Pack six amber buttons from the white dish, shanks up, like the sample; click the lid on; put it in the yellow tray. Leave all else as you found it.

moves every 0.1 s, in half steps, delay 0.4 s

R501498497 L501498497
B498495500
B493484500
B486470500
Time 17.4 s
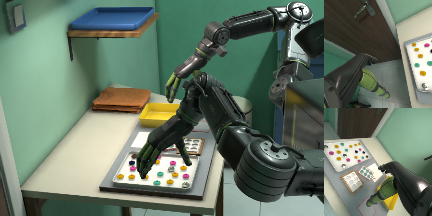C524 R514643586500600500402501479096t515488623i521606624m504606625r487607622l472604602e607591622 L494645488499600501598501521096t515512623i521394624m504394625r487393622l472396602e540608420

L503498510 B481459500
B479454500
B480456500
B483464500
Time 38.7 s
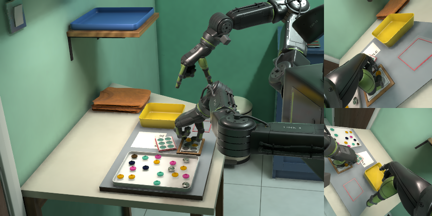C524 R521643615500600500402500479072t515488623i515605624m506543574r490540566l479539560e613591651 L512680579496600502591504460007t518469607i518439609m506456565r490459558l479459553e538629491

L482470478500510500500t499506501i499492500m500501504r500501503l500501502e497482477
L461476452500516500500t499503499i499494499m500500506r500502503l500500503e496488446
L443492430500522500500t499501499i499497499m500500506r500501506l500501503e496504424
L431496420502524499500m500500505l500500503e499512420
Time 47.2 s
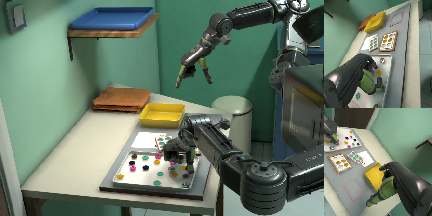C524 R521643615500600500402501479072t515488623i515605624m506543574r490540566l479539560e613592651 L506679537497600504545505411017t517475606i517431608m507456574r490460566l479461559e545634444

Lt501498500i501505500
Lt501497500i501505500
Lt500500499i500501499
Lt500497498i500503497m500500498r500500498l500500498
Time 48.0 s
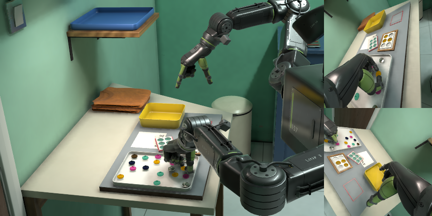C524 R521643615500600500402501479072t515488623i515605624m506543574r490540566l479539560e613591651 L506680538498600504545505411007t518470607i518440609m507456574r490460566l479461559e545635444

L526486590500492500500t500498499m500500497r500500497l500500498
L532496605500492500500
L532496605500492500500m500500497r499499498l500499498e476486592
L532496605500494500500e483486596
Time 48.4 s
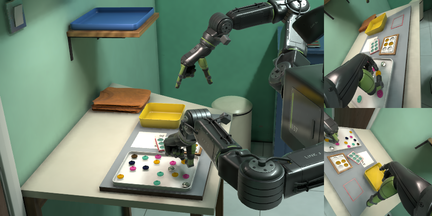C524 R521643615500600500402501479072t515488623i515605624m506543574r490540566l479539560e613591651 L507675541498600504546504412006t518469607i518439608m507456570r490460562l479461556e544632446

L531500599501494502500e489490599
L523520569501494502500e495502572
L512530539
L504522513502498499500
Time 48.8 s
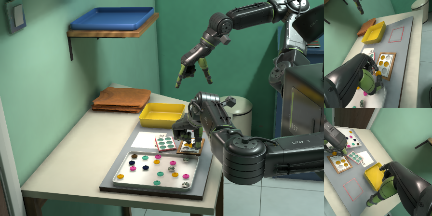C524 R521643616500600500402501479072t515488623i515605624m506543574r490540566l479539560e613591651 L513675561498600503551504414006t518469607i518439608m507456567r490460559l479460554e538629464

hold
hold
hold
hold
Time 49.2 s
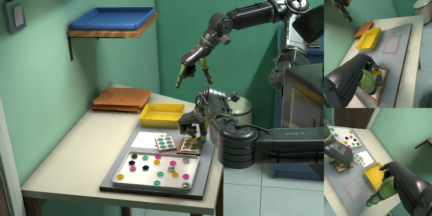C524 R521643616500600500402500479072t515488623i515605624m506543574r490540566l479539560e613591651 L518678577497600503554504416006t518469607i518439608m507456566r490459559l479459553e537629479

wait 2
L499500498t499498498i501504498r500499500
L496502497t500499499i500501499
Lt500501500i500499500r500501500
L498496496t500504501i499497500r500501500
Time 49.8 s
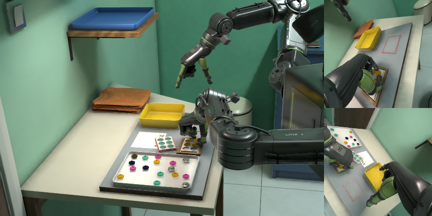C524 R521643615500600500402501479072t515488623i515605624m506543574r490540566l479539560e613591651 L518679578498600504554504416006t518469607i518439608m507456566r490459559l479459553e537630479

L493482490t500506501i500495500
L483470479t499506501i499492500m500500504r500500502l500501502
L459478458t499503499m500500506l500500503
L433492437m500500506r500499504l500501503
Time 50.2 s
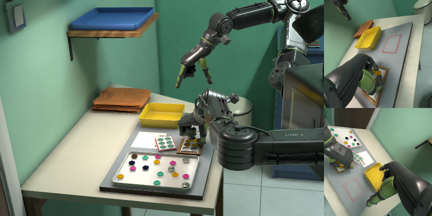C524 R521643615500600500402501479072t515488623i515605624m506543574r490540566l479539560e613591651 L518680578498600504554504416007t518469607i518439608m507456566r490459559l479459553e537630479

L424500428i500499499m500500504r500500504l500500503
L424500428r500499503
L424500428m500500502r500500502l500500502e504510462
L428502431r500500502e506508468
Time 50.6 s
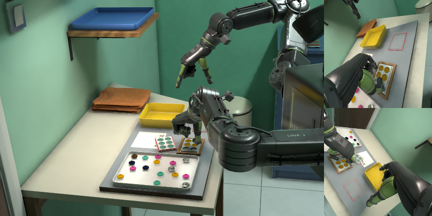C524 R521643615500600500402500479072t515488623i515605624m506543574r490540566l479539560e613591651 L511676571498600503554504416017t517476607i517431608m507457570r490459561l478460555e537629475

L438506442e504508480
L451512455r500501501
L473514473l501501501
L493512490
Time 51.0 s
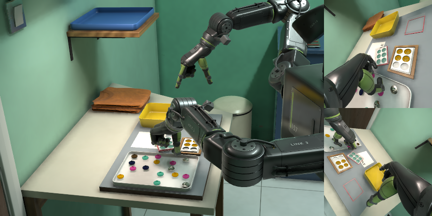C524 R521643615500600500402501479072t515488623i515605624m506543574r490540566l479539560e613591651 L496676558498600504554504416018t517476607i517430607m507457573r490459564l478460558e538632465

hold
hold
L502498499
hold
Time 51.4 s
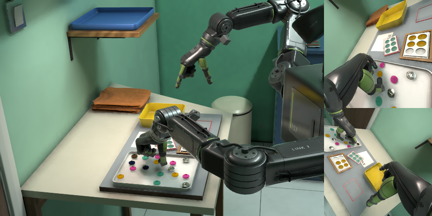C524 R521643615501600500402501479072t515488623i515605624m506543574r490540566l479539560e613591651 L485678548498600504554504416018t517476607i517430607m507457574r490460566l478460559e539634462

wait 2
L502504499t500496499i500503500
L504508498t500495500i500505501
Li500505500
L502500499i501505500
Li501505500
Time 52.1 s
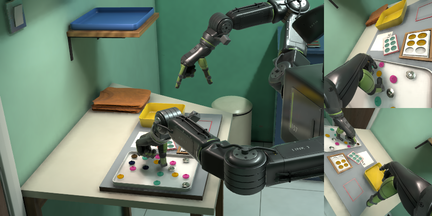C524 R521643615500600500402501479072t515488623i515605624m506543574r490540566l479539560e613591651 L485679548498600504555504416018t517476607i517430607m507457574r490460566l479461559e539635462

Lt501498500i501505500
Lt500497500i500505500
Lt500498500i500501500
Lt500499498i500502498m500500499r500500499l500500499
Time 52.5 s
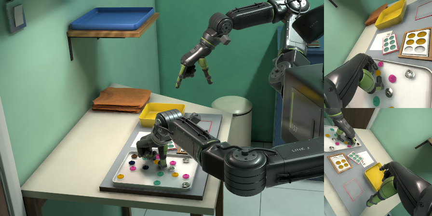C524 R521643615500600500402501479072t515488623i515605624m506543574r490540566l479539560e613591651 L486681548498600503555504416010t517471607i518436608m507457574r490460566l479461559e539635462

L502496499t501498498i501504498m500500497r500500497l500500497
L504480500500498500500t501496498i501505498l501500497
L512462505500494500500t500497499m500500497r500500497
L539468521500486500500t499498499i500504498m500500497r500500497l500499498
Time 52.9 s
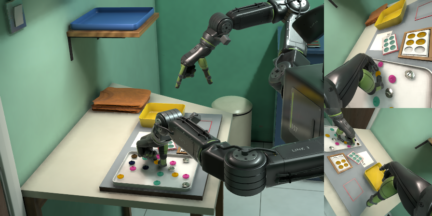C524 R521643615500600500402501479072t515488623i515605624m506543574r490540566l479539560e613591651 L486681548498600504555504416007t517470607i518440609m507457574r490460566l479461559e539635462

L568484538500480500500m500500497r500499498
L581492547501478502500i501504498
L584496548500476500500
L584498548500476500500e494476538
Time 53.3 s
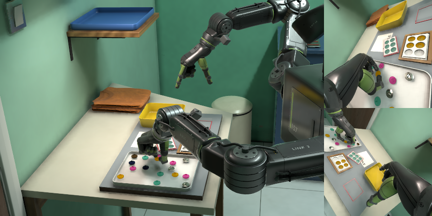C524 R521643615501600500402501479072t515488623i515605624m506543574r490540566l479539560e613591651 L487677549498600503556504417006t518469607i518439608m507456571r490460563l479461556e539633462

L578502544500478500500r500499499e494482543
L553518530500484500500t500498498m500500499l500500499e495498536
L525532514502490499500t500497498i501505497m500499498r499499498l500499499
L508524503t500498499i501505498l500499499
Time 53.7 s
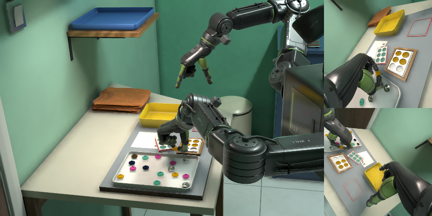C524 R521643615500600500402501479072t515488623i515605624m506543574r490540566l479539560e613591651 L503675558497600503569505427006t518469607i518439608m507456568r490459561l479460555e538628464

Lt499499499i500504498
Lm500500501r500500501l501500500
Ll501501501
hold
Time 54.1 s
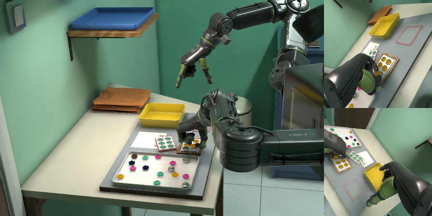C524 R521643615500600500402500479072t515488623i515605624m506543574r490540566l479539560e613591651 L515677565496600503577505436006t518469607i518439609m507456568r490459560l478460554e538627471

hold
hold
R503502496500496500500 Lt500499499
R504506494500490500500 Li500502499
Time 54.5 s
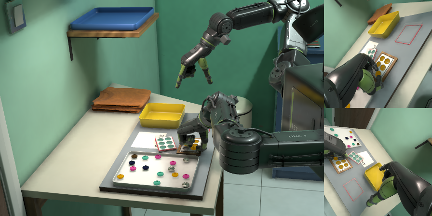C524 R521643615500600500402501479072t515488623i515605624m506543574r490540566l479539560e613591651 L515679565496600503577505437007t517469607i518439608m507456567r490458560l478459554e537628471

R504508494500486500500 L502500499t500501500i500499500
R504508494500486500500 L501498497t500503501i500497500
R505508493500486500500 L496484488t499505501i499495500
R505506493500486500500 L490472476500502500500t500506500i499492500m500501503r500500502l500500502
R505508491500486500500 L479478448500506500500t500504499i499494499m500501505
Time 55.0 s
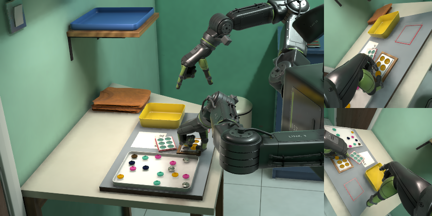C524 R521643615500600500403501477072t515488623i515605624m506543574r490540566l479539560e613592652 L515679565496600503577505437007t517469607i518439608m507456567r490458560l479460555e537628471

R504508494500486500500 L468492422499510498500r500500502l500500503
R505508493500486500500 L463500411499510498500m499500503r500500502
R505508493500486500500 L462500410500510500500r500500502e524502421
R505508493500486500500 L463500411500510500500m500500502r500500502l500500501e526502427
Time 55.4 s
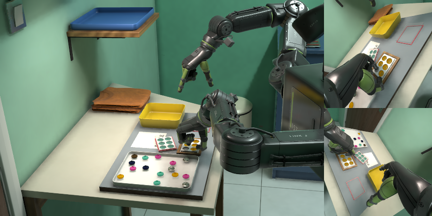C524 R522646614500600500406500465072t515488623i515605624m506543574r490540566l479539560e613596654 L514677563496600503577505436015t517474607i517434608m507456568r490458561l479460555e538626469

R504508496500488500500 L464500413500510500500e529504432
R504508494502488499500 L468506427500510500500r500501501
R504508494502486499500 L477512444500508500500r500501501l501501501
R504508496500486500500 L488514470
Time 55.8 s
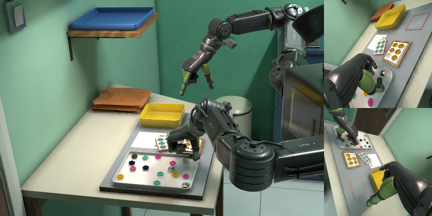C524 R523648613500600500410500456072t515488623i515605624m506543574r490540566l479539560e612600656 L508676548497600503573504431018t517476607i517430608m506457573r490459563l478460558e542627452

R504508496500488500500 L497514490
hold
hold
R501498497 L501500497
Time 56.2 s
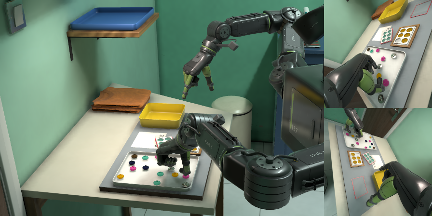C524 R524650612501600500415501448072t515488623i515605624m506543574r490540566l479539560e611604658 L501677531497600503567505426018t517476607i517430608m506457574r490459565l478460559e547629440

hold
hold
hold
hold
R501496497
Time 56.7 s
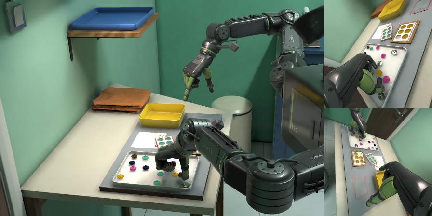C524 R525651611500600500419501442072t515488623i515605624m506543574r490540566l479539560e610605658 L500679528497600503567505426018t517476607i517430608m506457574r490460566l479461560e547630439

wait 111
L500496500
L501492502
L501488502
L501496502
L500506500
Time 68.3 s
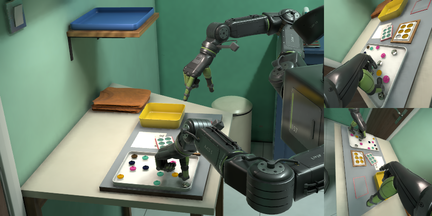C524 R525651611501600500419501442072t515488623i515605624m506543574r490540566l479539560e610605658 L500679528497600503567505426018t517476607i517430608m506457574r490460566l479461560e547630439

hold
L499502498
hold
hold
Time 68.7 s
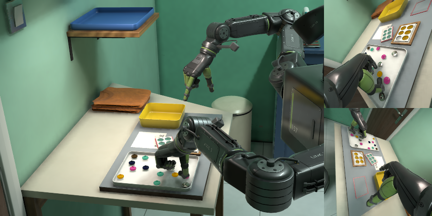C524 R525651611500600500419501442072t515488623i515605624m506543574r490540566l479539560e610605658 L500678529497600503567505426018t517476607i517430608m506457574r490460566l479461560e547630440

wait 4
L502500499t500499500i500501500
L502504499t501495500i501505500
L504508498
Lt500496500i500505500
Li500505500
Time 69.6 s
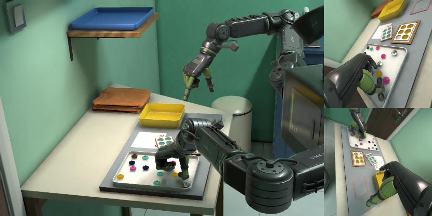C524 R525651611501600500419501442072t515488623i515605624m506543574r490540566l479539560e610605658 L499679529497600503567505426018t517476607i517430608m506457574r490460566l479461560e547630440

L499500498t500498500i501505500
Lt500498500i501505500
Lt500497500i500505500
Lt500500499i500501499
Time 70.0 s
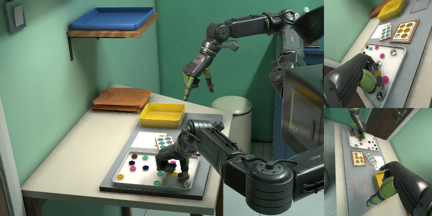C524 R525651611501600500419501442072t515488623i515605624m506543574r490540566l479539560e610605658 L500681529497600503567505426010t518471607i518436608m506457574r490460566l479461560e547631440

Lt500497498i500503498m500500497r500500498l500499498
R501500497500498500500 L502496499r500500497l501500497
R504510494500486500500 L503478505500502500500i501504498m500500497r500500497l501500497
R507522492500472500500 L504460518500504500500i501505498m500500497r500500497l500500498
R507530492500466500500 L512468552500506500500m500500497r500500497l500500498e481476538
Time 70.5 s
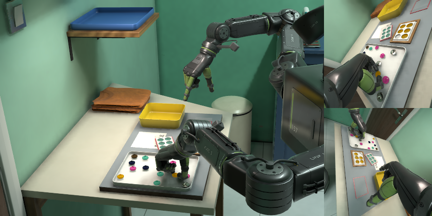C524 R525651611500600500419501442072t515488623i515605624m506543574r490540566l479539560e610605658 L500680529497600503567505426007t517470607i518440608m506457574r490460566l479461560e547631440

R507532492500464500500 L521486583500510500500m500500497l500499498e471482563
R507530492500464500500 L524494598500512500500m500500497r500499498
R508530494500464500500 L526496601500510500500m500499498l500499499
R505530493500464500500 L527496600503510501500
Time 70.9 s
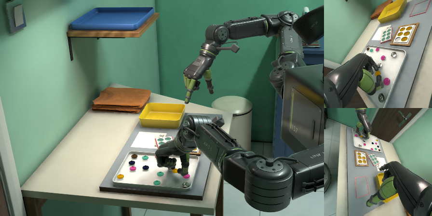C524 R526654610500600500425501434072t515488623i515605624m506543574r490540566l479539560e609608659 L500676531497600503566505425006t518469607i518439608m507457570r490460562l479461556e546629441

R504532494501464502500 L526500592503510501500
R504532494501464502500 L519518564500508500500
R503532496500466500500 L510532533500506500500
R501536497500474500500 L504524512
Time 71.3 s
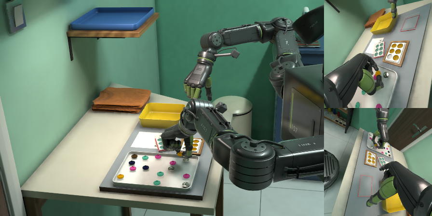C524 R527661609500600500446500416072t515488623i515605624m506543574r490540566l479539560e605613662 L505675551498600503560504420006t518469607i518439608m507456567r490459560l479460554e540627457

R501542497500482500500
R502536499
R502526499
R501512497
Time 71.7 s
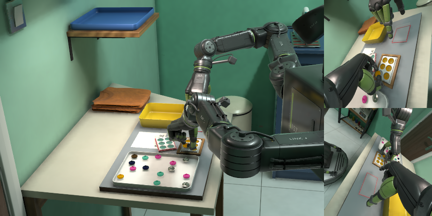C524 R528667609499600500468500405072t515488623i515605624m506543574r490540566l479539560e599618663 L509677566498600503555504417007t518469607i518439608m507456566r490459559l478459554e538629469

hold
hold
R502498499
hold
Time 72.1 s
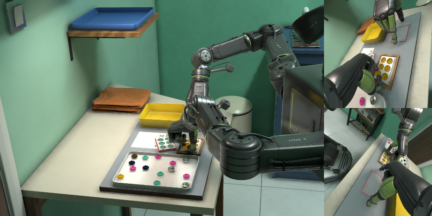C524 R528676609500600500478499402072t515488623i515605624m506543574r490540566l479539560e596619664 L509679567498600504554504416007t518469607i518439608m507456566r490459559l478459554e538630470

hold
hold
hold
hold
hold
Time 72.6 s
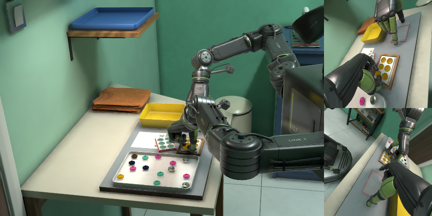C524 R528677609500600500478500402072t515488623i515605624m506543574r490540566l479539560e596619664 L509679567498600504554504416007t518469607i518439608m507456566r490459559l478459554e538630470

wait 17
R499500498t500505502i500490502 Lt500499499i501504498
R499500498502498499500 L502500499t500499500i500501500
Ri500492501 Lt500501500i500499500
R499498498500500500500t500506500i500495500 L502494499t500504501i500496500
Ri500496500 L501470497500494500500t499506501i499493500e501474502
Rt500501500i500499500 L497446490500486500500t499506499i499492499m500501504r500500502l500501502
Rt500512502i501487501m500500498r500500498l500500499 L489434465500474500500i499495499m500501505r500501505l500501504
Rt500526503i501473500m500500497r500500497l500500497 L481436438500464500500t500501499m500500506
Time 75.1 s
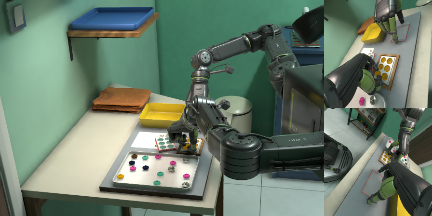C524 R528677609500600500479500402062t515492624i515596626m506543574r490540566l479539560e596619664 L509680567498600504554504416007t518469607i518439609m507456566r490459559l478459554e538630470

Rt501538500i502464497m500500497r500500497l501500497 L473446418500460500500r500501503l501501503
Rm500500497r500500497 L470460408500462500500r500500502l501500502
R501496497t502537499i503464496m500500497r500500497l501501497 L469466406500462500500m500500501e520470446
R501490497m500500497r500500497 L470466408500462500500l500500501
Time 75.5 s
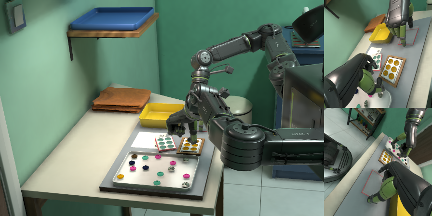C524 R527677609500600500479500402057t515496625i515593626m506544573r490540565l479539559e596619664 L508668562497600503566504425018t517476606i517430608m507457571r490460563l478460557e538623468

R500474496m500500497r500500497l500500498 L474470421498468501500
R496460484m500500497r500500497l500500498 L481478438497474499500
R485466452 L488486466
R475482419m500500497r500501498l500501498 L496496488500496500500
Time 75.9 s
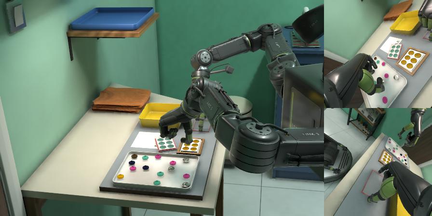C524 R527677608500600500479500402056t515497625i515592626m506544569r490540561l479540555e596618664 L501659542496600503585505448018t517476606i517430608m507456574r490460565l479461559e542617455

R469492401 L499500498
R470496399
R472496398t501537499m500501498r499501499l500501499
R474498403498502501500
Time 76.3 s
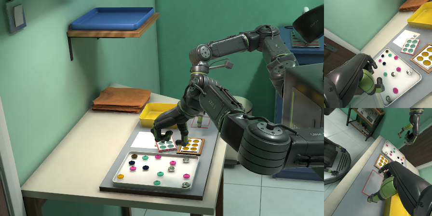C524 R525670601500600500479500402056t515497625i515592626m506544566r490540558l479540553e592620664 L497656531496600502592504461018t517476606i517430608m507456574r490460566l479461560e545613448

R480510427
R488520457r500501499
R497516481500500500500
hold
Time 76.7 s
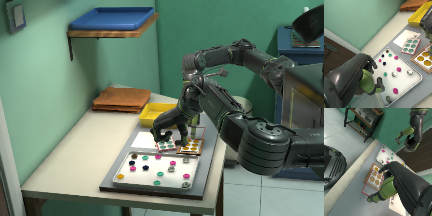C524 R518670580500600500479500402056t515497625i515592626m506544563r490541557l478541551e570632661 L497656532496600502592504461018t517476606i517430608m507456574r490460566l479461560e545613448

hold
hold
hold
R500500500500498500500
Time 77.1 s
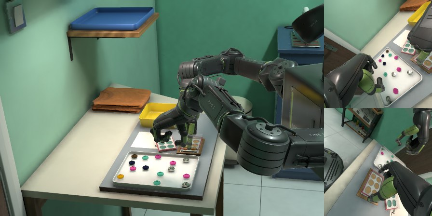C524 R516673572500600500478500402056t515497625i515592626m506545562r490542556l478541551e559639656 L497656531496600502592504461018t517476606i517430608m507456574r490460566l479461560e545613448

R498504501
R498506501
R500506500
R502506499
R504506498
hold
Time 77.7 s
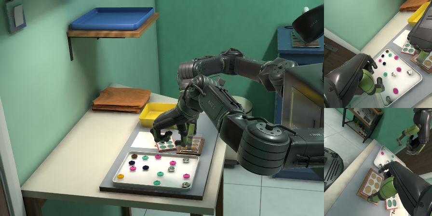C524 R515674572500600500479500402056t515497625i515592626m506545562r490542556l478541551e559639656 L497656532496600502592504461018t517476606i517430608m507456574r490460566l479461560e545613448

R502500499
hold
hold
R501506497t502543497i504457493r500501500
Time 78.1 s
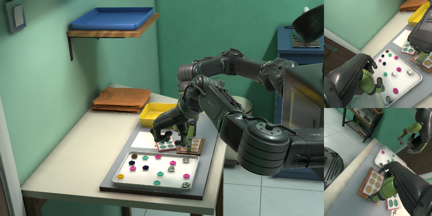C524 R515676572500600500479500402056t515497625i515592626m506545562r490542556l478541551e559640656 L497656532496600502592504461018t517476606i517430608m507456574r490460566l479461560e545613448

R501514497t502545497i504455493
R502520499t502546496
R503524501
R502530499
R502532499
hold
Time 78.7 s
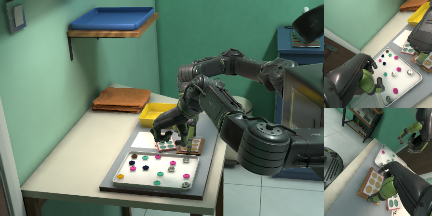C524 R515676572500600500479500402056t515497625i516591626m506545562r490543556l478541551e559640656 L497656532496600502592504461018t517476606i517430608m507456574r490460566l479461560e545613448

R502532499
hold
hold
R502514499t502541498i502461494
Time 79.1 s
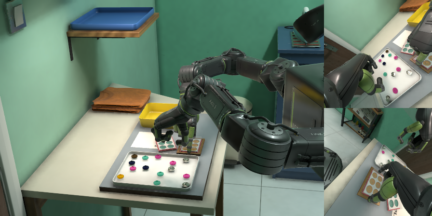C524 R515677572498600499479498402056t515497625i516591626m506545562r490543556l478541551e560640657 L498655532496600502592505461018t517476606i517430608m507456574r490460566l479461560e545613448

R502494499t502538499i502464496
R502474499t502535500i502466497
R499452503500502500500t502527501i502473499
R492438520500510500500
R481438543500516500500t501528501
R471460568501518502500
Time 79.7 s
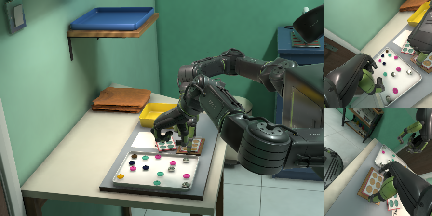C524 R515676572499600500479499402056t514497625i515591626m506545562r490543556l478541551e560640656 L497656532496600502592505461018t517476606i517430608m507456574r490460566l479461560e545613448

R463484583500518500500
R462498590500518500500
R460500591500518500500
R461500588502518499500
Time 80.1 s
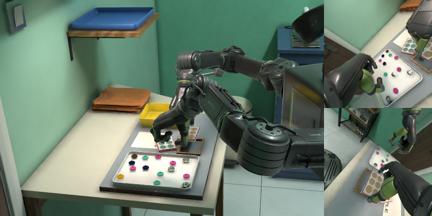C524 R513665577500600500473500404057t515496625i516591626m506545562r490543556l478541551e561637657 L497656531496600502592504461018t517476606i517430608m507456574r490460566l479461560e545613448

R460500587503518501500
R461500588501520502500
R462500586500518500500
R470500571502514499500
